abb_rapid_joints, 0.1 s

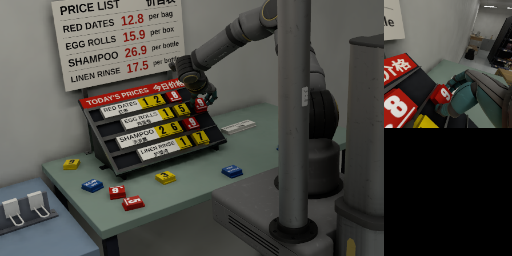R joints 33 40 49 100 88 -64 -19, 597 -65 126, 58 1 -82, 1 -100 0, 35, tips 13 15 104, 17 62 105, 3 62 106. Torso joints 512. Base. Camera -640 706 574, 81 -48 -34, -53 -84 -7
MoveAbsJ [33.3,40.2,49.4,99.7,87.6,-63.6,-18.6], vmax, fine, tool0;
g_MoveTo 35.0;
Set_thumb [12.6,14.6,104.4];
Set_index [17.4,62.0,105.4];
Set_middle [2.9,62.4,105.7];
Set_torso [511.9];
Set_base [0.0,0.0,0.0];

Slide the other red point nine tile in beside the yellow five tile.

MoveAbsJ [29.9,41.6,49.4,98.6,88.3,-66.3,-17.5], vmax, fine, tool0;
g_MoveTo 20.3;
Set_thumb [13.7,29.6,101.8];
Set_index [17.8,51.3,103.5];
Set_middle [3.1,56.1,104.2];
